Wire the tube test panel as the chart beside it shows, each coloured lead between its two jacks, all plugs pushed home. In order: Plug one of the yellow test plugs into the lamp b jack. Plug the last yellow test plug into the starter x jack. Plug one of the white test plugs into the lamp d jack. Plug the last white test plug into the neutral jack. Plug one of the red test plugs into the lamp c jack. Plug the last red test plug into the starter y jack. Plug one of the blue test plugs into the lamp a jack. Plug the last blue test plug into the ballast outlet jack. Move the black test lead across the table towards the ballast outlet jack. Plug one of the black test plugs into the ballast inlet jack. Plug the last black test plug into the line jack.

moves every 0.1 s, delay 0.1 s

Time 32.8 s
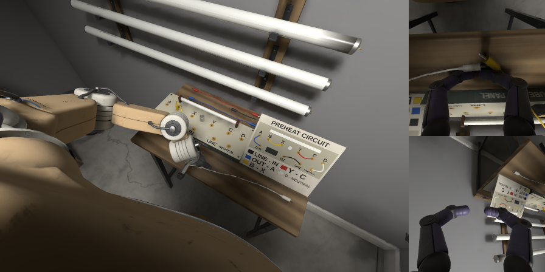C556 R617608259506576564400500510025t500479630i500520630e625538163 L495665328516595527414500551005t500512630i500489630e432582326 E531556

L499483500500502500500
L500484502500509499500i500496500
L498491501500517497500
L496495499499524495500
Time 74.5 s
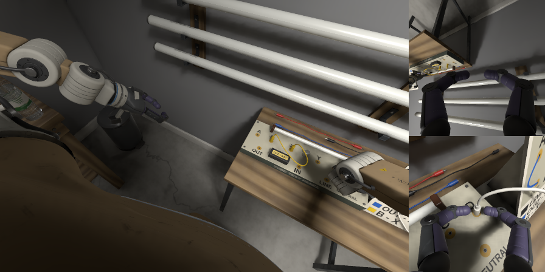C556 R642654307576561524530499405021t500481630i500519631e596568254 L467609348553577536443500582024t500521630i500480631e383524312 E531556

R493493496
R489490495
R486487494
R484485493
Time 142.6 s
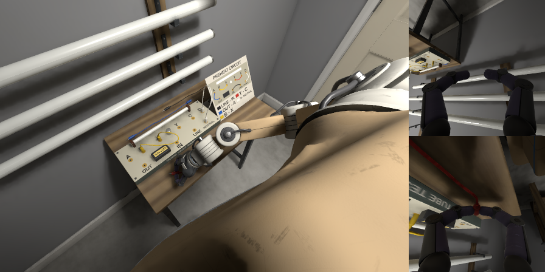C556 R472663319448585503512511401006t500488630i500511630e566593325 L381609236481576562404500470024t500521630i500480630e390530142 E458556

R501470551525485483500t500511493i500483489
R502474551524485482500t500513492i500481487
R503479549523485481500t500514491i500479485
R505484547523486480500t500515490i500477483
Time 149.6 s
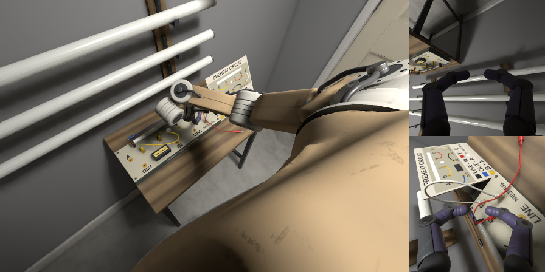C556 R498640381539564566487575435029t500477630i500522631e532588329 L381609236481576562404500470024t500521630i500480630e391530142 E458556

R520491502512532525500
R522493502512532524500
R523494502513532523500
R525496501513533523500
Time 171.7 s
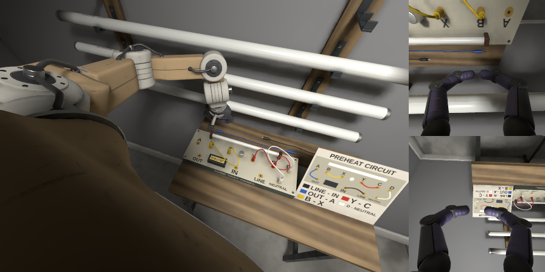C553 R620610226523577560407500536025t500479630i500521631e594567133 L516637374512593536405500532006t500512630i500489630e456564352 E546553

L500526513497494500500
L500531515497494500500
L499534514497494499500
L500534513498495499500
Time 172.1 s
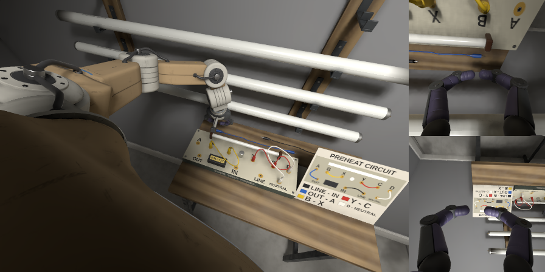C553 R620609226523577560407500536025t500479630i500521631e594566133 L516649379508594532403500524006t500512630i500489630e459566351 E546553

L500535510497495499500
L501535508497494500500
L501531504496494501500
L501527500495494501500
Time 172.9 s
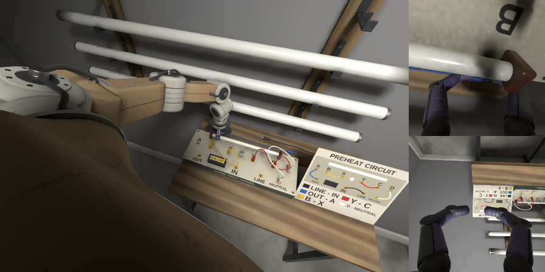C553 R620609226523577560407500536025t500479630i500521631e594566133 L517672383502598522400500509006t500512630i500489630e475575342 E546553

L502499510507500499500
L503498510507500499500
L503498511508500499500
L503499510508500499500
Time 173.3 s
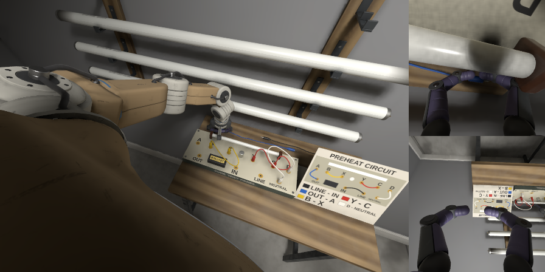C553 R620609226523577560407500536025t500479630i500521631e594567133 L519672387503595530400500509006t500512630i500489630e477575341 E546553

L503499510507500499500
L502497508506500499500
L499492500505501499500
L494485491503503499500
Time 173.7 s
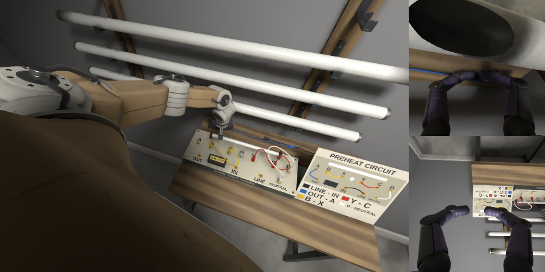C553 R620610226523577560407500536025t500479630i500521631e594567133 L520672391504592539400500509006t500512630i500489630e477576341 E546553

L491477484500505499500
L490470481498507499500e470485516
L491465481496508500500
L492463481495509501500
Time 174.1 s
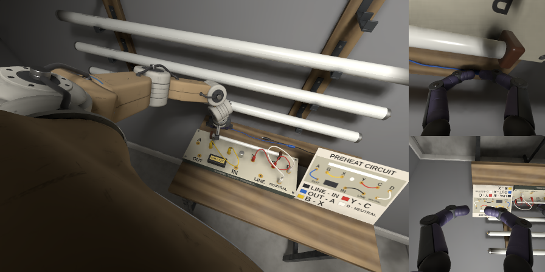C553 R620610226523577560407500536025t500479630i500521631e594567133 L518662385508592539401501516006t500512630i500489630e465573346 E546553

L493462483497511501500
L493462483499513501500
L493462484502515500500
L494461484504517499500
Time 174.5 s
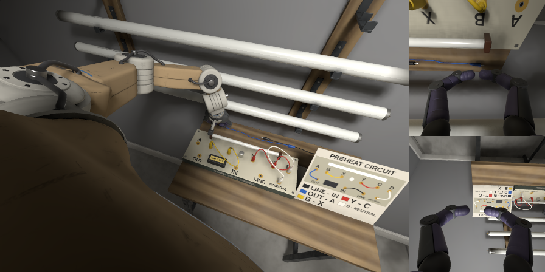C553 R620610226523577560407500536025t500479630i500521631e594567133 L515648378513592536405501532006t500512630i500489630e455567351 E546553

L494466487504516499500
L495473489504513499500
L498484494502508500500
hold
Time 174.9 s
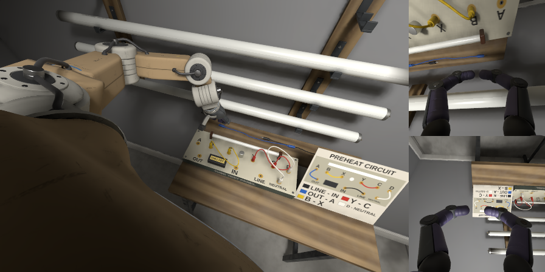C553 R620610226523577560407500536025t500479630i500521631e594567133 L514635373522590538414500550006t500512630i500489630e447561353 E546553

hold
hold
hold
L498498499
L497495496t500510501i500490500
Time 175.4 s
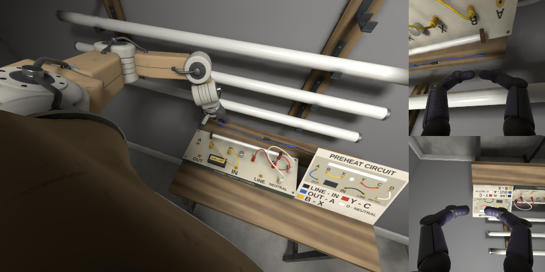C553 R620610226523577560407500536025t500479630i500521631e594567133 L514635373522590538414500551006t500512630i500489630e446560353 E546553

L496489491e501492503
L495483485e503486505
L493478480t500503499e505481506
L491475477e506477506
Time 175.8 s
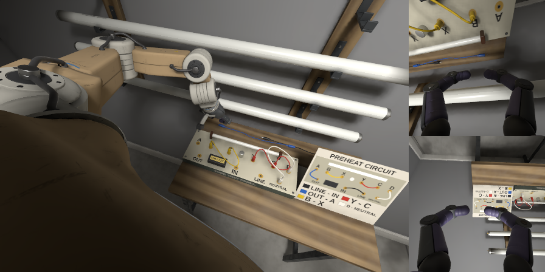C553 R620610226523577560407500536025t500479630i500521631e594567133 L513631370523590538414500551024t500521631i500481630e446557354 E546553

L491475477e508474506
L491476478e511470505
L492477479e513466505
L493482484e511470503
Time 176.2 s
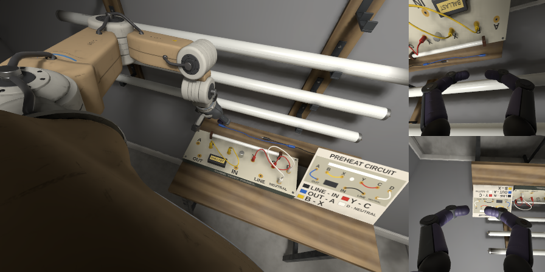C553 R620610226523577560407500536025t500479630i500521631e594567133 L510622361523590538414500552026t500522630i500479631e448547356 E546553

hold
L497497498
hold
L499498500
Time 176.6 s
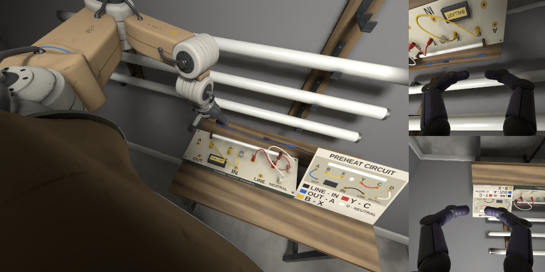C553 R620610226523577560407500536025t500479630i500521631e594567133 L508618357522590538414500551026t500522630i500479631e451539357 E546553

B498502501
B491511505
B482522510
B475532515
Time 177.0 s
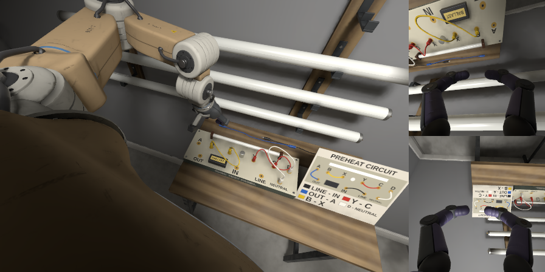C553 R619610226523577560407500536025t500479630i500521631e593567133 L507617357522590538414499551026t500522630i500479631e449539357 E546553

B473534516
B474533515
B480524512
B489513507
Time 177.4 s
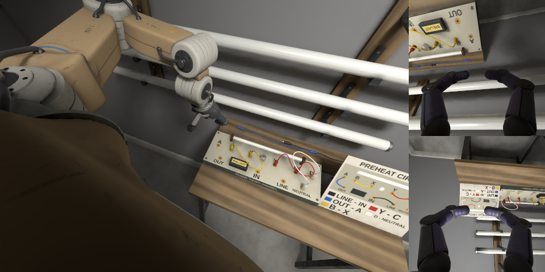C553 R620609226524577560407501536025t500479630i500521631e596567132 L508618356523590537414500551026t500522630i500479631e452539357 E546553

hold
hold
hold
hold
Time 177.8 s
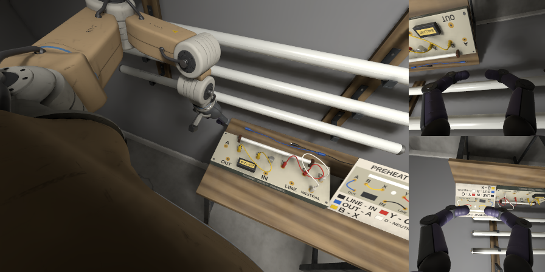C553 R620610226523577560407500536025t500479630i500521631e594567133 L508617357522590537414500552026t500522630i500479631e451539357 E546553

hold
hold
hold
hold
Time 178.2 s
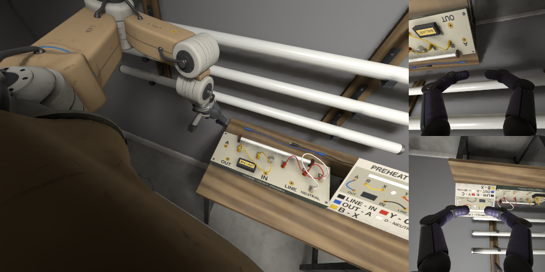C553 R620610226523577560407500536025t500479630i500521631e595567133 L508617357522590537414500551026t500522630i500479631e451539357 E546553

R499500499 L499500499
R498503499e501504500 L499504499e500506500
R498509499e501510500 L499510499e500513500
R499516499e502516501 L499516500e500519500
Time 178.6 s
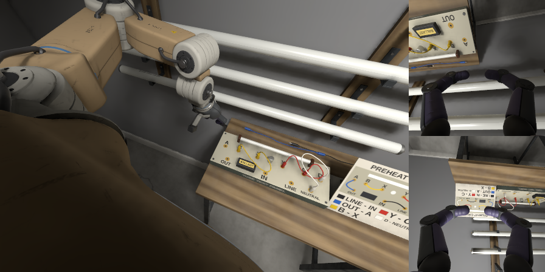C553 R620610226523577560407500536025t500479630i500521631e594567133 L508618357522590537414500551026t500522630i500479631e451540357 E546553

R499522500e500522501 L499521500e500522500
R499526500e498526501 L499526500e500525500
R499523499e499524501 L499523499e501523500
R499522499e500523500 L498523499e501523501
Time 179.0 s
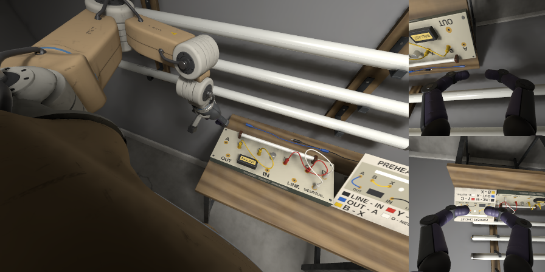C553 R620611226523577560407500536025t500479630i500521631e593568133 L508619356522590537414500551026t500522630i500479631e451541357 E546553

R499521499e501522501 L499521499e500522501
R499521499e501522501 L499522500e500523501
R499520499e501521501 L499520500e501522501
R499521499e502521501 L499521499e501522501
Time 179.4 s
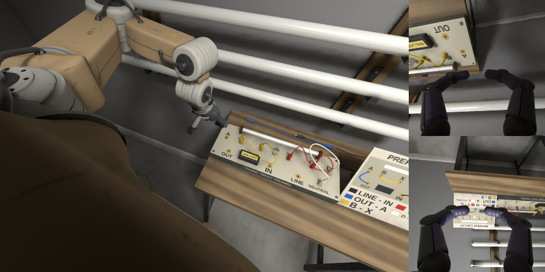C553 R619612225523577560407500536025t500479630i500521631e593568132 L507619356522590537414500552026t500522630i500479631e451541357 E546553

R499522500e501523501 L499523499e501523501
R499521500e501523501 L499521499e501522501
R499520500e501522501 L499520500e501521501
R499521499e501522501 L499521500e501522501
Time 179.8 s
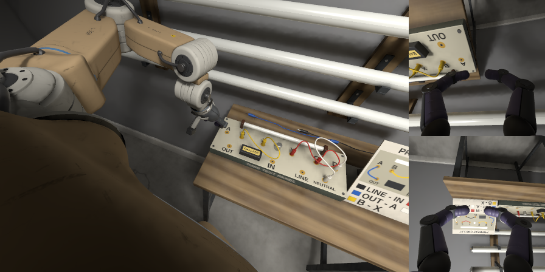C553 R619612225523577560407500536025t500479630i500521631e592568132 L507619356522590537414500551026t500522630i500479631e450540357 E546553

R499521499e501523501 L499522500e502522501
R499519499e502521501 L499519499e502521501
R499515499e505518501 L499515499e502518501
R499509499e504511501 L499509500e501512501
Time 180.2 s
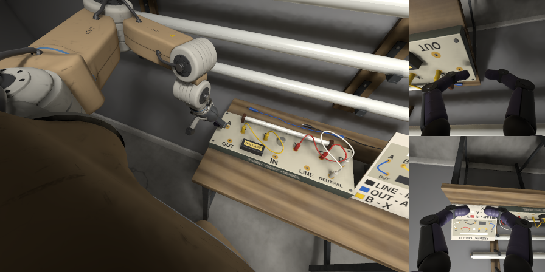C553 R618611224523577560407500536025t500479630i500521631e592568131 L506619355522590537414500551026t500522630i500479631e450540356 E546553

hold
hold
hold
hold
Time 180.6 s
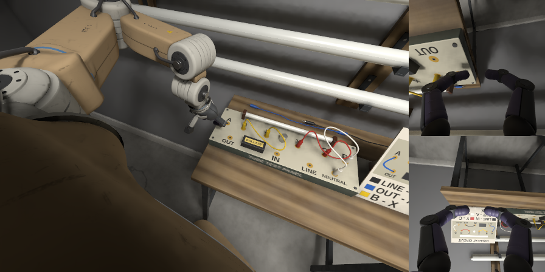C553 R618609224523577560407500536025t500479630i500521631e592567131 L506617355522590537414500551026t500522630i500479631e450538356 E546553

hold
L499487499
L499474499
L500466499
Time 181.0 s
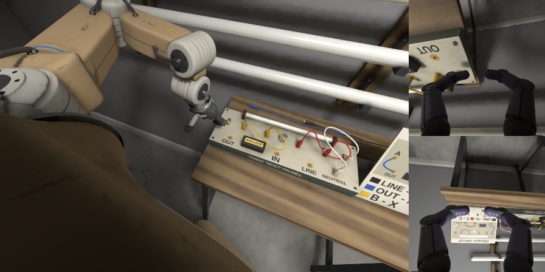C553 R618610224523577560407500536025t500479630i500521631e592567131 L506614355522590537414500552026t500522630i500479631e450537356 E546553

L500466499
L499477500
L499490500
R499499500
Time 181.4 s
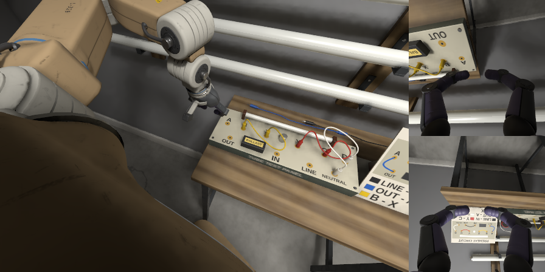C553 R618610224523577560407500536025t500479630i500521631e592567131 L506604355522590538414500552026t500522630i500479631e449526356 E546553

hold
hold
L501500498499499499500
L505501495498498497500
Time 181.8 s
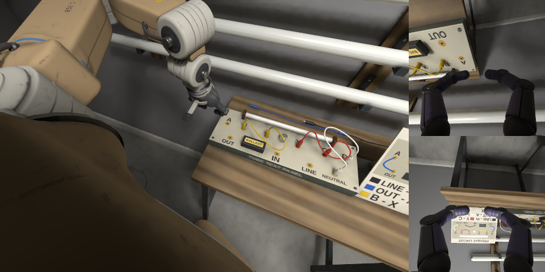C553 R618610224523577560407500536025t500479630i500521631e592567131 L506604355522590537414500551026t500522630i500479631e450525355 E546553

L512503490495497494500
L519505484491495491500e504512501
L526506479488492489500e503519503
L531506475485490486500e504524503
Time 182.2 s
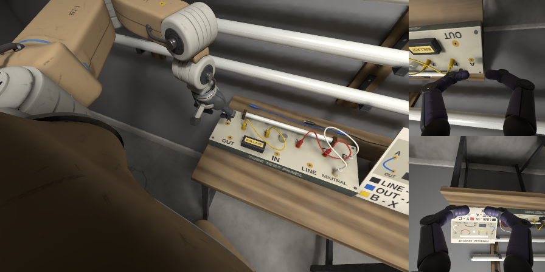C553 R618610224523577560407500536025t500479630i500521631e592567131 L512605350528591531412512545026t500522630i500479631e451527356 E546553

L535504472482488484500e502528502
L538502471478485482500e500533500
L540499471475481481500e497537500
L541495474472478480500e496539497
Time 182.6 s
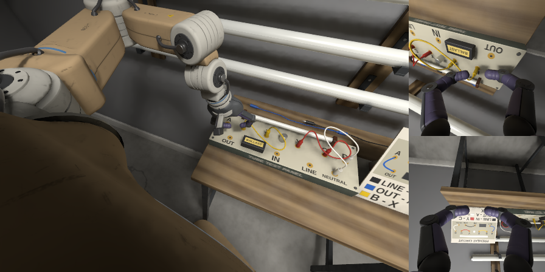C553 R618609224523577560407500536025t500479630i500521631e592567131 L528607338544589513411541521026t500522630i500479631e453538356 E546553

L539491481470475480500e493541494
L536489490468472480500e489543491
L532487500467469481500e485544489
L524488511468468482500e482542486
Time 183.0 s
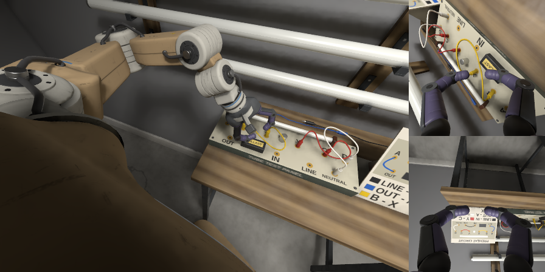C553 R618610224523577560407500536025t500479630i500521631e592567131 L544604331564577498427560468026t500522630i500479631e451554354 E546553

L517490522468466483500e479540483
L508493533469466485500e477536482
L500496541471466486500e476533480
L492501545474467488500e476529479
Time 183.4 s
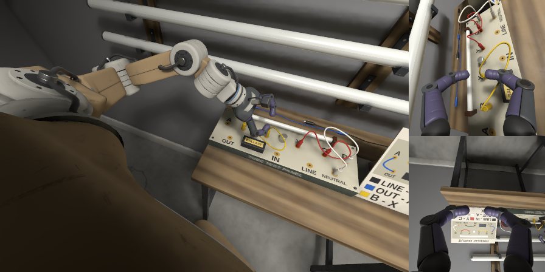C553 R618610224523577560407500536025t500479630i500521631e592567131 L551600342579561501467545417026t500522630i500479631e444569348 E546553

L484504547477469489500e476524479
L479507546480472490500e477519481
L475509543483474492500e479516482
L475508538486477494500e483512484
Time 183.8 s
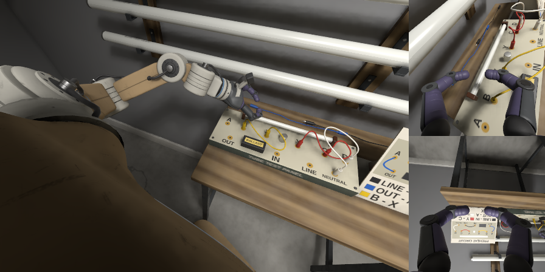C553 R618610224523577560407500536025t500479630i500521631e592567131 L545602361584552517510516402026t500522630i500479631e434579341 E546553

L478507529490482495500e487509487
L482506521493486496500e490507490
L488503513496491498500e494505494
L493500506498496499500
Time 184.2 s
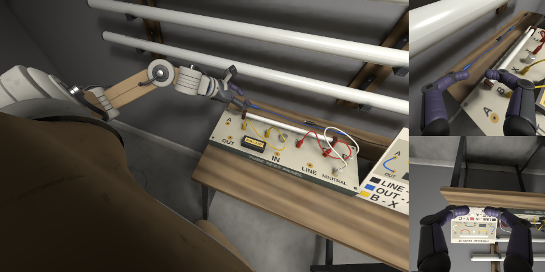C553 R618610224523577560407500536025t500479630i500521631e592567131 L536605373581550529533501406026t500522630i500479631e428583335 E546553

hold
hold
L500499499
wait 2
L504502509502500498500t500501500i500499500
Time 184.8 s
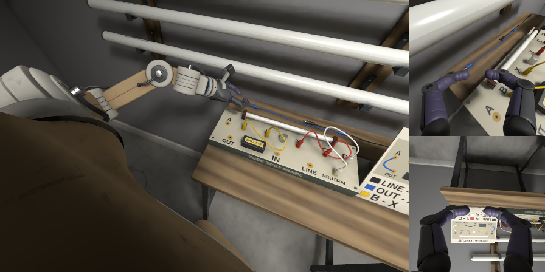C553 R618610224523577560407500536025t500479630i500521631e592567131 L535605374581550530535500406026t500522630i500479631e427583335 E546553

L508506519503500496500
L512510527505500494500
L513513530507500492500
L513517528508501492500
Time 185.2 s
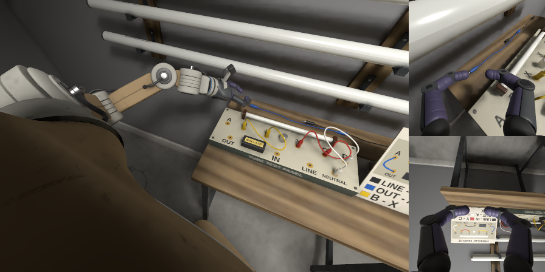C553 R618610224523577560407500536025t500479630i500521631e593567131 L539608380583545532535502406027t500523630i500478631e431586334 E546553

L512520523508503494500
L510521516506504496500
L510524510504505498500
L510525506501507502500
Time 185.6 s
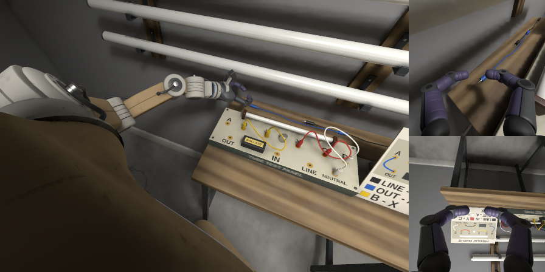C553 R618610224523577560407500536025t500479630i500521631e592567131 L544616390588535532532508405028t500523630i500478631e438589333 E546553

L509524503498509505500
L508520500495510507500
L506516497493509509500
L505512497493508509500
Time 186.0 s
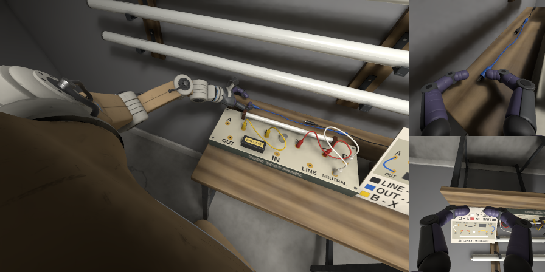C553 R618610224523577560407500536025t500479630i500521631e592567131 L548626392590539521520507402028t500523630i500478631e448586337 E546553

L503508497493507508500
L501504498
hold
L499499499500500501500
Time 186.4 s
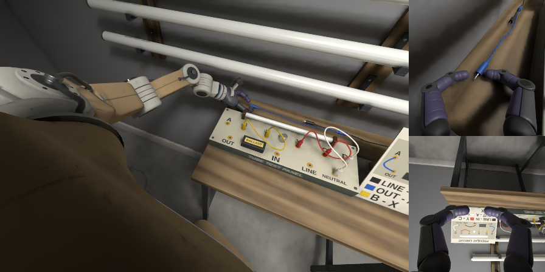C553 R618610224523577560407500536025t500479630i500521631e592567131 L550631390587549509510500401028t500523630i500478631e456580343 E546553

L499498499500500501500
L499498499
L500498499t500499500
L503499497
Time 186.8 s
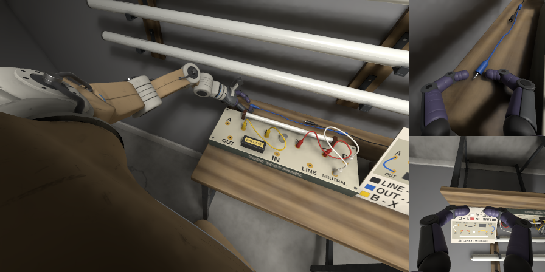C553 R618610224523577560407500536025t500479630i500521631e592567131 L550631390586550509510500400028t500523630i500478631e456579343 E546553

L507500495
L509500494
L508500495
L505500496
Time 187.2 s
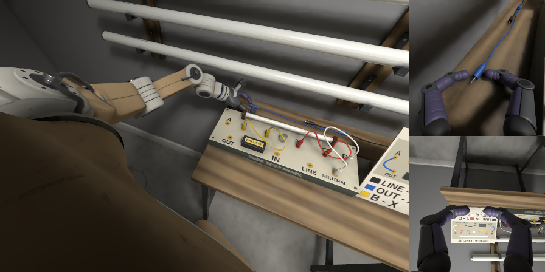C553 R618610224523577560407500536025t500479630i500521631e592567131 L552631389586550509510500400027t500522630i500478631e458580342 E546553

hold
Lt500501501
Lt500496501i500505501
hold
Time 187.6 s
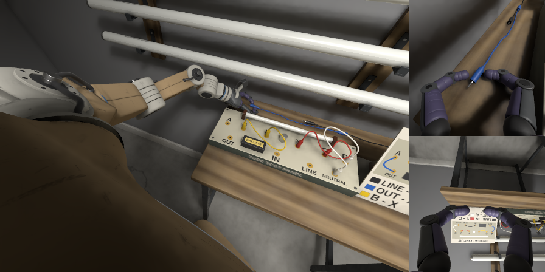C553 R618610224523577560407500536025t500479630i500521631e592567131 L554631388586550509510500400026t500521629i500478630e459580342 E546553

Li500505500
Lt500497500i500505500
Lt500497500i500505500
Li500505500
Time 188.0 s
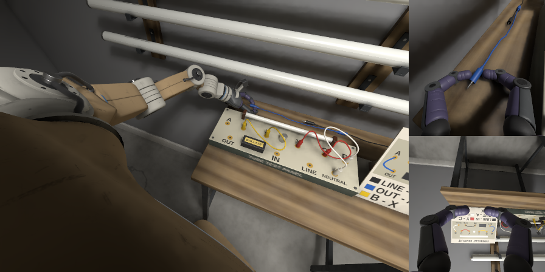C553 R618610224523577560407500536025t500479630i500521631e592567131 L554631388586550509510500400016t500517630i500484631e459580342 E546553

Lt500497500i500505500
Lt500501499i500501499
Lt500499498i500504497
Lt500496497i500507495
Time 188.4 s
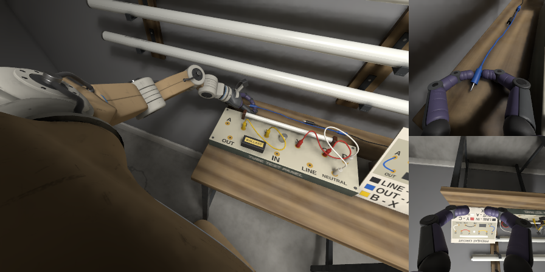C553 R618610224523577560407500536025t500479630i500521631e592567131 L554631388586550509510500400012t500516630i500487631e459580342 E546553

Lt500495498i500508496
Lt500495498i500506498
Lt500494498i500505499
Li500505499
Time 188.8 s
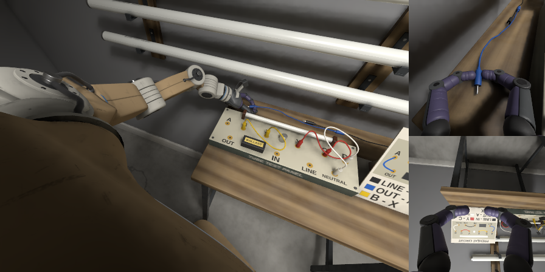C553 R618610224523577560407500536025t500479630i500521631e592567131 L554631388586550509510500400008t500515629i500491628e459580342 E546553

Lt500494497i500506498
L498499500t500492496i500509496
L497495502503498498500t500487493i500516491
L496490503507496495500t500484489i500521486
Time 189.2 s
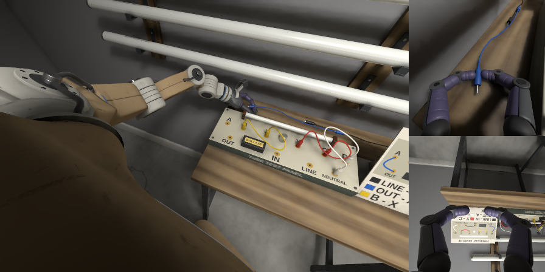C553 R618610224523577560407500536025t500479630i500521631e592567131 L554631388586550509510500401007t500514630i500490629e459580342 E546553

L495484503510494492500t500486490i500519488
L493481501510493492500t500487491i500517490
L492477500509492492500t500485490i500520488
L492475497506492493500t500486491i500519489
